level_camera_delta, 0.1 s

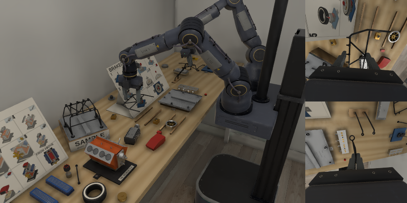R 221 577 1465, 24 96 15, 47 -25 84, 3. L -119 603 1076, 0 100 0, 90 -1 -43, 61. Base. Camera 751, -1 50 87, 100 3 0

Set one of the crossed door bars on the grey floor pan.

R495503446499506500497 L500500500500500500490 B500500500
